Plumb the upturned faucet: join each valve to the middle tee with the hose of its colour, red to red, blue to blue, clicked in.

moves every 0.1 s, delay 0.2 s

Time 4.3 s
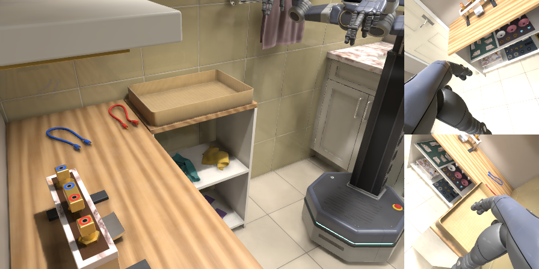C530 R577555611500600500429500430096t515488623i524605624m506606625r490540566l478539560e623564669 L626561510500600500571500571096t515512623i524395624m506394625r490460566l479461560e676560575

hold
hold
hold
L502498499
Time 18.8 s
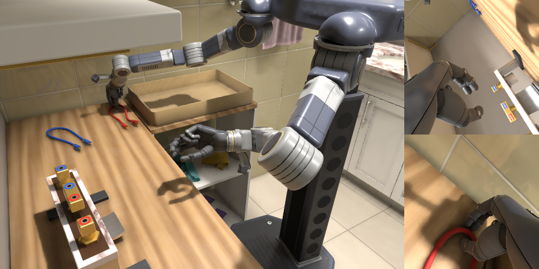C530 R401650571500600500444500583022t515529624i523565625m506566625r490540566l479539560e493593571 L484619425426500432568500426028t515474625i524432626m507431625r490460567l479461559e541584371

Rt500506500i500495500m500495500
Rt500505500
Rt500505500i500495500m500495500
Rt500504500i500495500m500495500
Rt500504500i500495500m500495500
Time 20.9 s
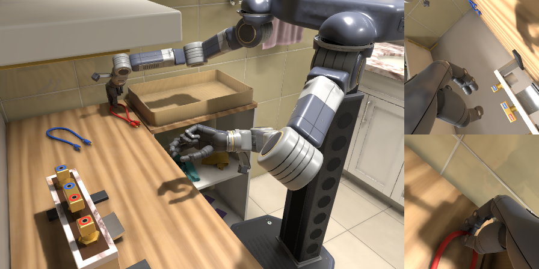C530 R402646569498600502442497582004t516535626i526554627m508554627r490540561l479540555e494593572 L484619425426500432568500426028t515474625i524432626m507431625r490460567l479461559e541584371

R511465476507492509500l500501498e507496510
R513462474508490509500
R515460471508489510500r499501499
R515459468509488511500l500501499
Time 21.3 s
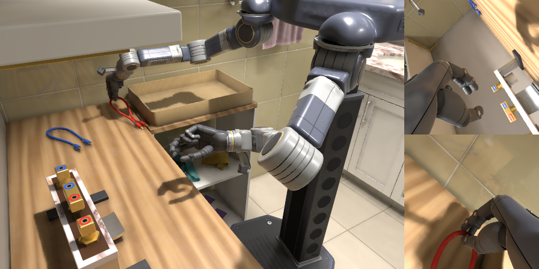C530 R405633561487599509435484575004t516535626i526554627m508554627r490541558l479540553e497591577 L484619425426500432568500426028t515474625i524432626m507431625r490460567l479461559e541584371

R515459467509488511500r500501499e499489505
R516460466508488511500r500501499e496487503
R516462466508488511500e495488502
R517464464508488510500r500501499e493489500
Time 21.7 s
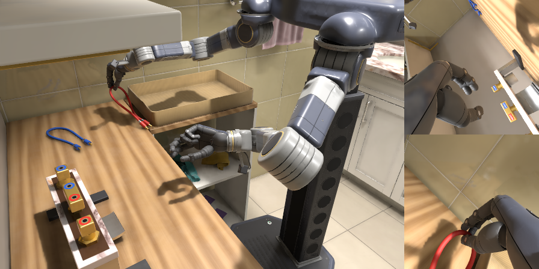C530 R410615548468593518428464559004t516535626i526555627m508555627r490542557l478542551e499588581 L484619425426500432568500426028t515474625i524432626m507431625r490460567l479461559e541584371

R517465462507488510500e490489496
R517468460506488509500e488490494
R518472459505488508500e486490491
R519476457504487508500e485491487
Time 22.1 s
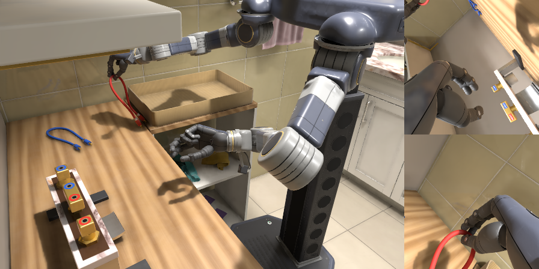C530 R417599532450584521426446540005t516535626i526555627m508555627r490543556l478542551e496583581 L484619425426500432568500426028t515474625i524432626m507431625r490460567l479461559e541584371

R519479455503488507500e483493484
R520482454502488506500e482495481
R520484453501488505500e481494478
R520487452500488505500i494485494e481495474
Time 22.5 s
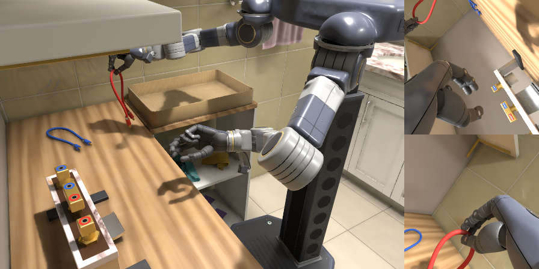C530 R424588513437576516427435522005t517535626i526555627m508555627r490543556l478542551e489579575 L484619425426500432568500426028t515474625i524432626m507431625r490460567l479461559e541584371

R520489452500488504500e482497472
R520490451500488504500e482496469
R520490451500488504500i496483494e483495467
R520491452500488503500e486497466
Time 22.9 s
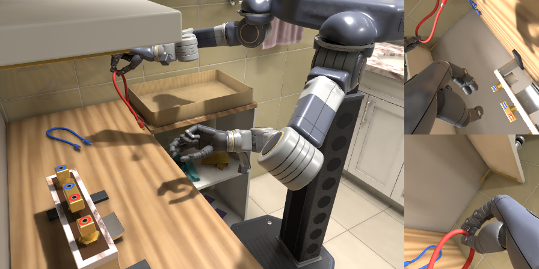C530 R432582491430571504429430508005t516536626i525556627m508554627r490543556l478542551e481577564 L484619425426500432568500426028t515474625i524432626m507431625r490460567l479461559e541584371

R519491452500488503500e488496465
R519491452499488504500e490495464
R520491452499488504500e491494466
R520491452500488504500e493495466
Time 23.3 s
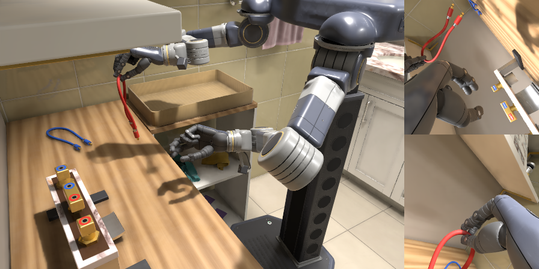C530 R440578469426567491433426496005t517535626i526554627m508555627r490543556l478542551e474575549 L484619425426500432568500426028t515474625i524432626m507431625r490460567l479461559e541584371

R520491452500488503500e495495466
R519491452499489503500e497495466
R518491454499489504500e499494468
R518492458500489504500e500495473 L500500502
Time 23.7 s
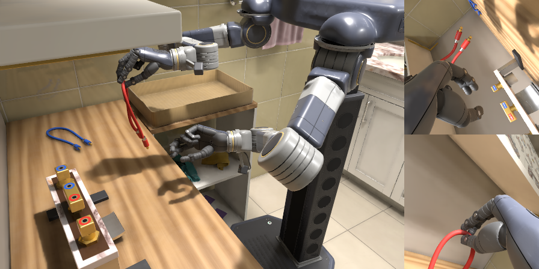C530 R448574447426563478439422484005t517535626i526554627m508555627r490543556l478542551e471573534 L484619425426500432568500426028t515474625i524432626m507431625r490460567l479461559e541584371

R516493463500490503500e501496477 L499499507500502500500
R513494469499492502500e502495479 L497499513500505500500
R510495476499494502500 L494499519500507500500
R508496482500495501500 L493499521500508500500
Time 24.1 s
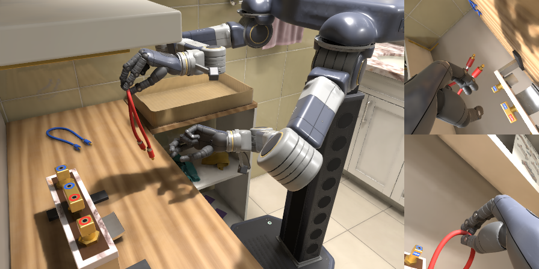C530 R456571427427559466446419476004t517535626i526554627m508555627r490543556l478542551e471571521 L484619426425500433567500425028t515474625i524432626m507431625r490460567l479461559e540584371

R506496488500496501500 L495499518500507500500
R504498493 L498499512500505500500
R502499498 L500500506
hold
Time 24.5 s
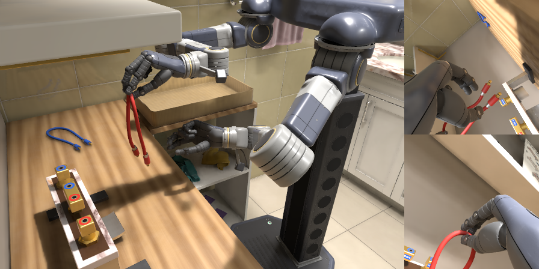C530 R459569418429558460450418472005t517535626i526554627m508555627r490543556l478542551e472569515 L481619434419500441559500419028t515474625i524432626m507431625r490460567l479461559e537584373

hold
R501499501
hold
hold
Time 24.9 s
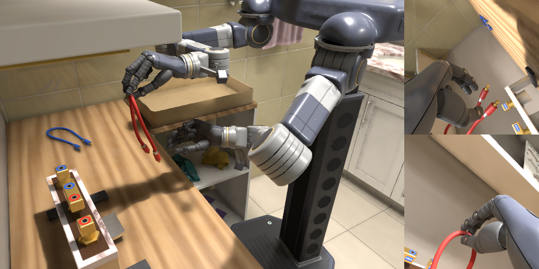C530 R459569417428557460450418472004t517535626i526554627m508555627r490543556l478542551e472569514 L480619436418500443557500418028t515474625i524432626m507431625r490460567l479461559e536584374

L500499501
R501500502 L500499502
hold
hold
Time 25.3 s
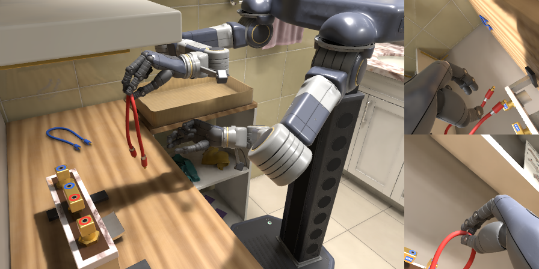C530 R459569417429557460450418472004t517535626i526554627m508555627r490543556l478542551e472569514 L480619435418500443557500418028t515474625i524432626m507431625r490460567l479461559e536584374

hold
R501499501 B500500501
B503497509
B508493524
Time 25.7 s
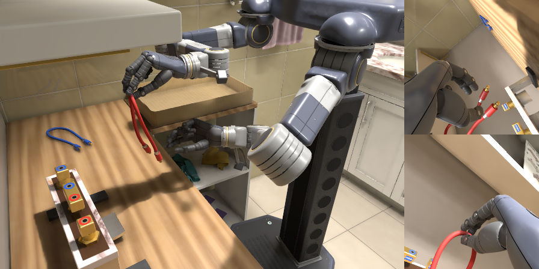C530 R459569417429557460450418472004t517535626i526554627m508555627r490543556l478542551e472570514 L480619436418500443557500418028t515474625i524432626m507431625r490460567l479461559e536584374

B514489541
B519486554
B522484563
B522483566
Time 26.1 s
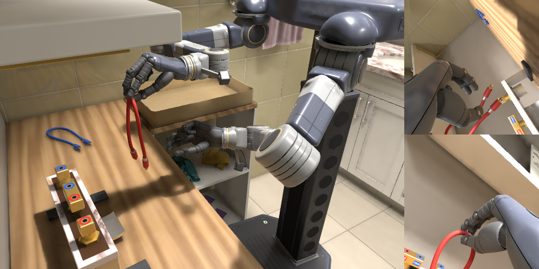C530 R461569410431557455452418468004t517535626i526554627m508555627r490543556l478542551e466570508 L480619430422500438562500422028t515474625i524432626m507431625r490460567l479461559e540584373

B521483563
B518485555
B515489544
B509493529
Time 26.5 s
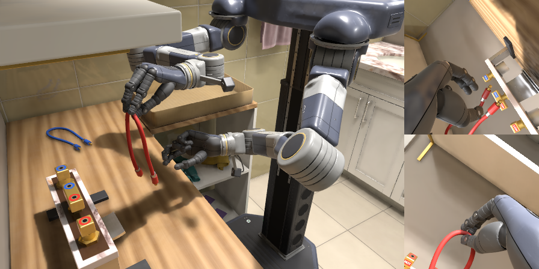C530 R465570391442557443459418460004t517535626i526554627m508555627r490543556l478542551e453570489 L481619415436501424576500436028t515474625i524432626m507431625r490460567l479461559e551584370

B504497512
hold
hold
hold
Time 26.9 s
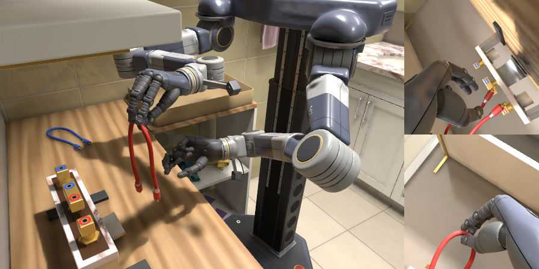C530 R469570383447557437463418456004t517535626i526554627m508555627r490543556l478542551e447570478 L482619407443501418582500443028t515474625i524432626m507431625r490460567l479461559e557584369

hold
hold
hold
hold
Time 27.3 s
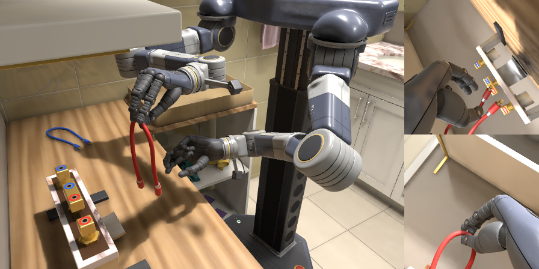C530 R470569383447557437463418456004t517535626i526554627m508555627r490543556l478542551e448570478 L483619408443500418582500443028t515474625i524432626m507431625r490460567l479461559e557584369

hold
hold
hold
hold
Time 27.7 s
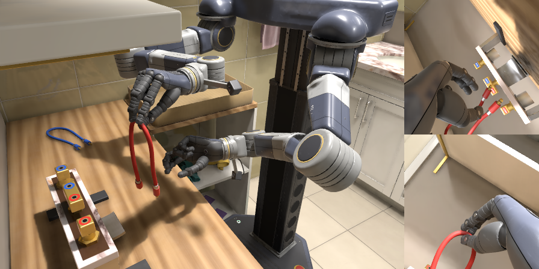C530 R470569383447557437463418456004t517535626i526554627m508555627r490543556l478542551e448570479 L483619408443500418582500443028t515474625i524432626m507431625r490460567l479461559e557584369

hold
hold
hold
hold
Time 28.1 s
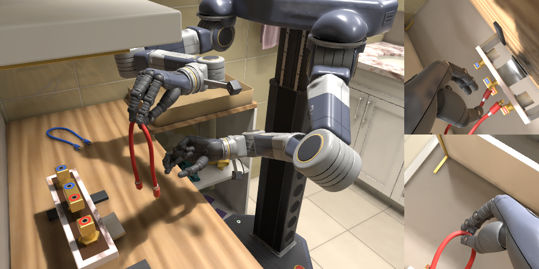C530 R470569383447557437463418456004t517535626i526554627m508555627r490543556l478542551e447570479 L483619408443500418582500443028t515474625i524432626m507431625r490460567l479461559e557584369

hold
hold
hold
hold
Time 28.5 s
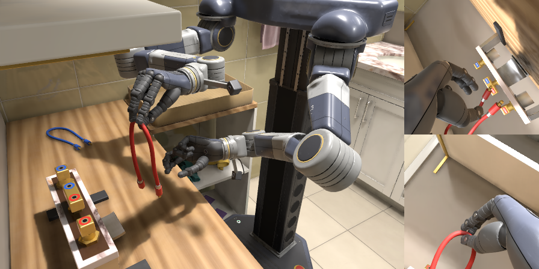C530 R470569383447557437463418456004t517535626i526554627m508555627r490543556l478542551e447570479 L483619408443500418582500443028t515474625i524432626m507431625r490460567l479461559e557584369

hold
hold
hold
hold
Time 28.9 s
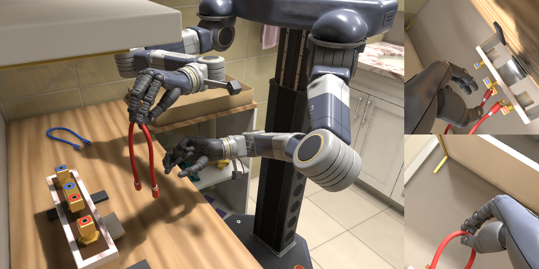C530 R470569383447557437463418456004t517535626i526554627m508555627r490543556l478542551e447570479 L483619408443500418582500443028t515474625i524432626m507431625r490460567l479461559e557584369

hold
hold
hold
hold
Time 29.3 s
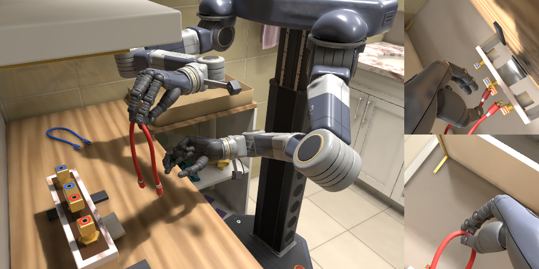C530 R470569383447557437463418456004t517535626i526554627m508555627r490543556l478542551e447570479 L483619408443500418582500443028t515474625i524432626m507431625r490460567l479461559e557584369

hold
hold
hold
hold
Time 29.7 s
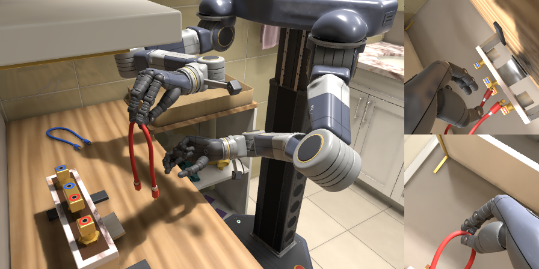C530 R470569383447557437463418456004t517535626i526554627m508555627r490543556l478542551e447570479 L483619408443500418582500443028t515474625i524432626m507431625r490460567l479461559e557584369

hold
hold
hold
hold
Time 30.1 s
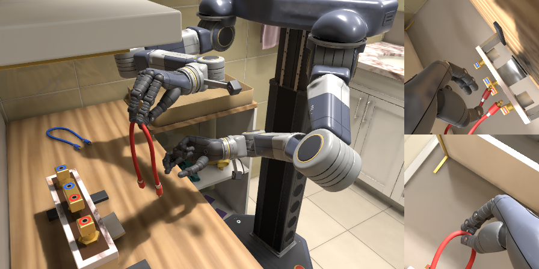C530 R470569383447557437463418456004t517535626i526554627m508555627r490543556l478542551e447570479 L483619408443500418582500443028t515474625i524432626m507431625r490460567l479461559e557584369

hold
hold
hold
hold
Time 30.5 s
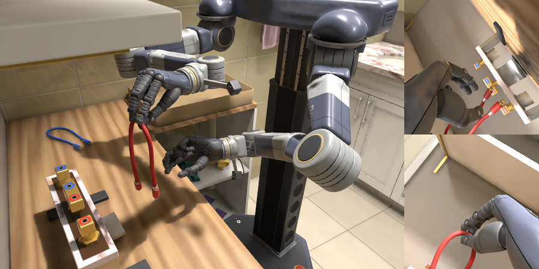C530 R470569383447557437463418456004t517535626i526554627m508555627r490543556l478542551e447570479 L483619408443500418582500443028t515474625i524432626m507431625r490460567l479461559e557584369

hold
hold
hold
hold
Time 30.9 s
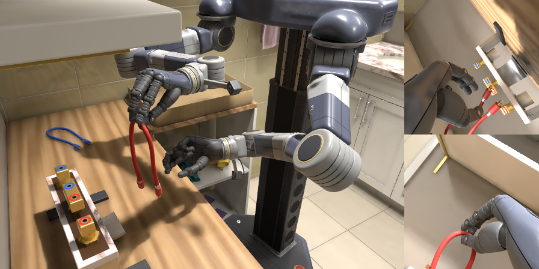C530 R470569383447557437463418456004t517535626i526554627m508555627r490543556l478542551e447570479 L483619408443500418582500443028t515474625i524432626m507431625r490460567l479461559e557584369

hold
R496500496500501500500 L495498496503500500500
R492500490500502500500 L489497490506500501500
R487501483500503500500 L482496483510500502500
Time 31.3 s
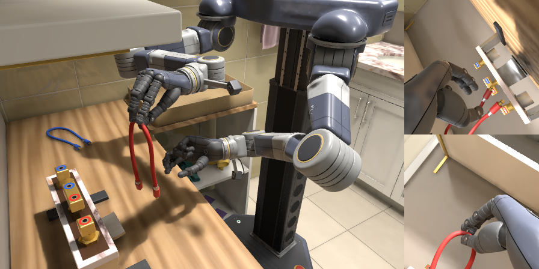C530 R470569383447557437463418456004t517535626i526554627m508555627r490543556l478542551e447570479 L483619408443500418582500443028t515474625i524432626m507431625r490460567l479461559e557584369

R482502477500504500500e506499491 L476494478513500502500
R477502471500505500500e508498488 L473492474515500502500
R475502467499505500500e511497484 L471492473515500502500
R476502469499505500500e511497485 L471492472516500503500
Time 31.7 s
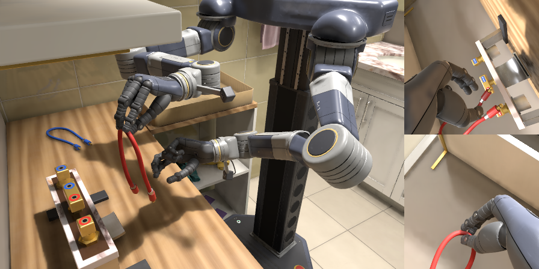C530 R464570376444558440461418458004t517535626i526554627m508555627r490543556l478542551e449570476 L475618400443511418582510444028t515474625i524432626m507431625r490460567l479461559e561579367

R480502475500504500500e511498486 L472492473516500503500
R486501482500503500500e510499488 L473493474515500502500
R491500489 L475493477513500502500
R495499495 L482495483510500502500
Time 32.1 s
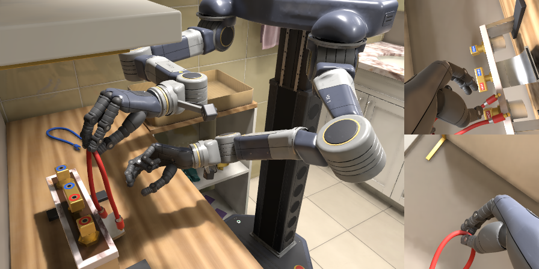C530 R453572362440558445458418461004t517535626i526554627m508555627r490543556l478542551e454568469 L462616388443528423582526449028t515474625i524432626m507431625r490460567l479461559e564574365

L489496490506500501500e499498500
L495498496503501501500e498496500
Le499498500
L500499502500500500500
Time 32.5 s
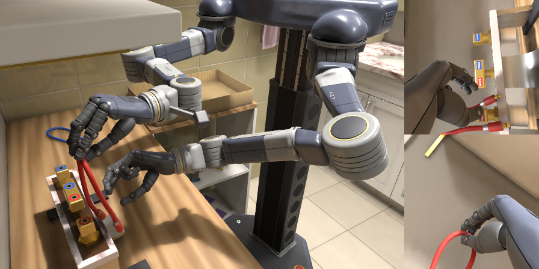C530 R450572358439558445457418461004t517535626i526554627m508555627r490543556l478542551e456568467 L454614379443539428581536454028t515474625i524432626m507431625r490460567l479461559e565572364

R501499502500501500500
hold
hold
hold
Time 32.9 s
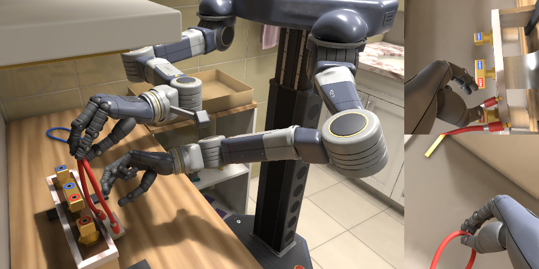C530 R450572358439558445457418462004t517535626i526554627m508555627r490543556l478542551e456568467 L453614379442539429581537454028t515474625i524432626m507431625r490460567l479461559e565571364

hold
hold
hold
hold
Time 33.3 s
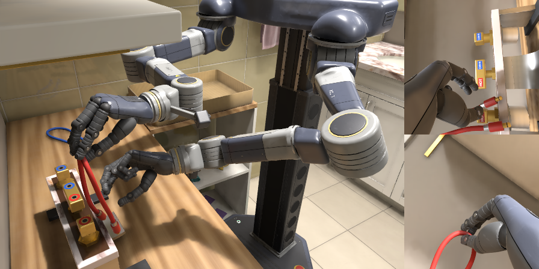C530 R450572358439558446457418462004t517535626i526554627m508555627r490543556l478542551e456568467 L453614379442539429581537454028t515474625i524432626m507431625r490460567l479461559e565571364

hold
hold
L497503496501500499500
L494506491501501498500
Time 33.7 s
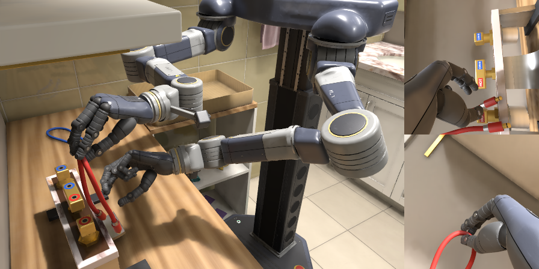C530 R450572358439558446457418462004t517535626i526554627m508555627r490543556l478542551e456568467 L453614379442539429581537454028t515474625i524432626m507431625r490460567l479461559e565571364

L491507487501501499500
L489508485501500499500
L490507488
L492504492
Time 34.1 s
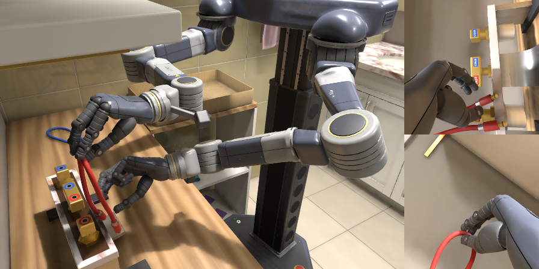C530 R450572358439558446457418462004t517535626i526554627m508555627r490543556l478542551e456568467 L450616375442541430581536454028t515474625i524432626m507431625r490460567l479461559e565572364

L496502497
hold
hold
hold
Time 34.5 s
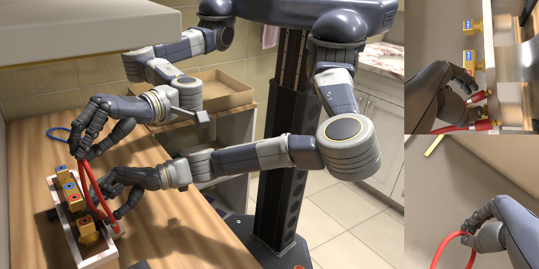C530 R450572358439558446457418462004t517535626i526554627m508555627r490543556l478542551e456568467 L447619371443542430582535454028t515474625i524432626m507431625r490460567l479461559e563574365

hold
hold
L500499502
hold
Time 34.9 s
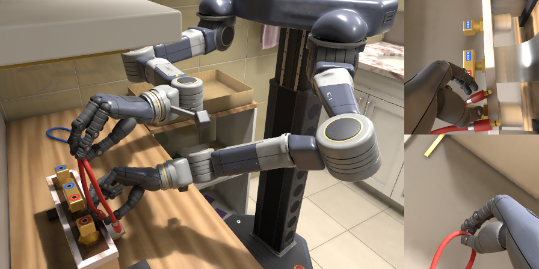C530 R450572358439558446457418462004t517535626i526554627m508555627r490543556l478542551e456568467 L447619371442542430582535454028t515474625i524432626m507431625r490460567l479461559e563574365

hold
hold
hold
hold
